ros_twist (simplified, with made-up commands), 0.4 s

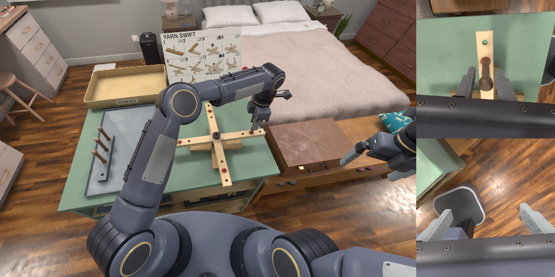R 287 -420 253, 0 0 -100, -30 -95 0, 110. L 524 -149 139, 0 0 -100, -99 -12 0, 32. Base. Camera 44 4 693, 57 5 -82, 8 -100 0

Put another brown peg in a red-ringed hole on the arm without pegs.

right_twist: {linear: {x: 0.000, y: 0.000, z: 0.000}, angular: {x: 0.00, y: 0.00, z: 0.00}}
right_gripper: {position: 0.110}
left_twist: {linear: {x: 0.000, y: -0.001, z: 0.008}, angular: {x: 0.00, y: 0.00, z: 0.00}}
left_gripper: {position: 0.038}
cmd_vel: {linear: {x: 0.000, y: 0.000}, angular: {z: 0.000}}
